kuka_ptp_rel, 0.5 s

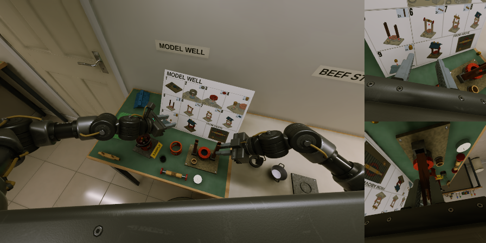R joints 12 50 -30 129 -61 -19 55, 364 -176 115, 23 67 -71, -95 32 0, 19. L joints 58 38 -94 114 -10 -33 -111, 510 36 141, 50 -66 -56, -81 -59 -2, 46. Torso joints 875. Base. Camera 121 -4 709, 56 -3 -83, -5 -100 0

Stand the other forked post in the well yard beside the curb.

R: PTP_REL {A1 -1.55, A2 -1.39, A3 1.08, A4 -1.85, A5 -0.10, A6 -0.23, A7 -2.63}
R: GRIP(0.0)
L: PTP_REL {A1 0.06, A2 0.02, A3 0.02, A4 0.11, A5 -0.07, A6 -0.08, A7 0.08}
